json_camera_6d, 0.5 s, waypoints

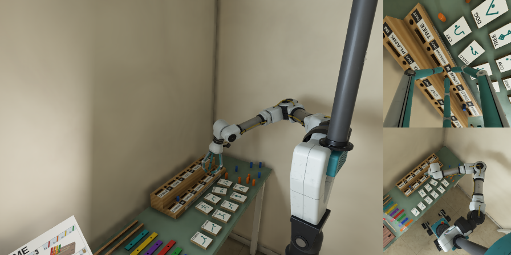R 105 253 1395, -20 86 47, -8 46 -88, 27, tips 0 -20 200, 17 10 200, -18 10 200. Base. Camera 847, 0 -94 -35
{"arm": {"position": [0.105, 0.253, 1.395], "rotation": [0.977, 0.213, 0.020, -0.082, 0.461, -0.884], "gripper": 0.027, "thumb": [0.000, -0.020, 0.200], "index": [0.017, 0.010, 0.200], "middle": [-0.018, 0.010, 0.200]}, "base": [0.000, 0.000, 0.000]}

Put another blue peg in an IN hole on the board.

{"arm": {"position": [0.266, 0.209, 1.534], "rotation": [0.970, 0.241, 0.038, -0.085, 0.481, -0.873], "gripper": 0.027, "thumb": [0.000, -0.020, 0.200], "index": [0.017, 0.010, 0.200], "middle": [-0.018, 0.010, 0.200]}, "base": [0.000, 0.000, 0.000]}
